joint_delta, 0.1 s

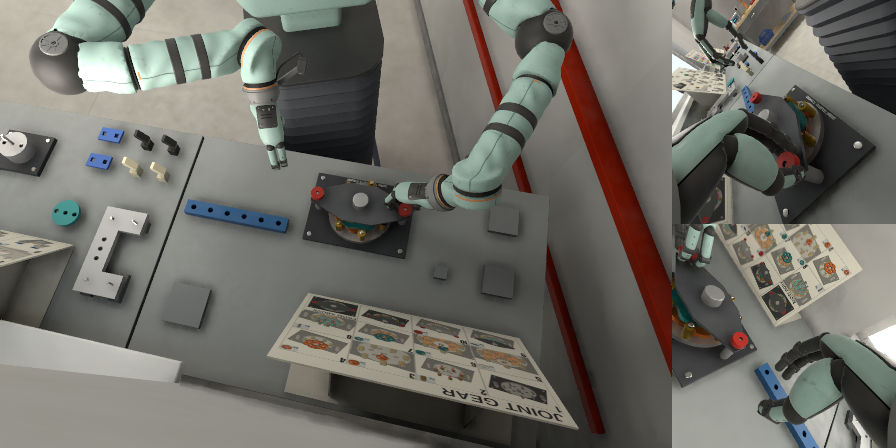R joints 88 55 -82 139 86 -111 144, 384 -101 143, 0 0 -100, 100 -4 0, 35, tips 13 15 105, 20 64 105, 6 63 105. L joints 73 48 -69 74 144 -86 -54, 506 132 75, 0 0 -100, 36 93 -1, 15, tips 15 -25 104, 20 -50 105, 5 -56 105. Torso joints 270. Base. Camera 851 -31 924, -36 2 -93, 14 99 -3

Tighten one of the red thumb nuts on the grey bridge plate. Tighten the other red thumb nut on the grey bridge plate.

R498501501498498503496501t500500500i500500500m500500500 L504493499489502496498486t497493498i499502499m500505498 B500500500
